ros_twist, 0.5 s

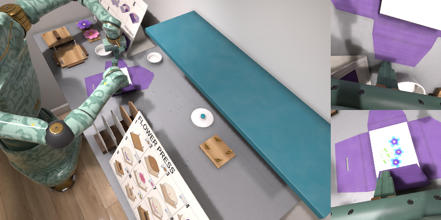R 536 67 35, -16 49 -86, 95 32 1, 0. L 512 298 13, -3 7 -100, -95 -32 1, 0. Base. Camera 728 -615 870, 4 55 -83, 100 -1 5

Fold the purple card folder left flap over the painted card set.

right_twist: {linear: {x: 0.000, y: 0.000, z: 0.000}, angular: {x: 0.00, y: 0.00, z: 0.00}}
right_gripper: {position: 0.000}
left_twist: {linear: {x: 0.001, y: -0.001, z: 0.027}, angular: {x: 0.00, y: 0.00, z: 0.00}}
left_gripper: {position: 0.000}
cmd_vel: {linear: {x: 0.000, y: 0.000}, angular: {z: 0.000}}
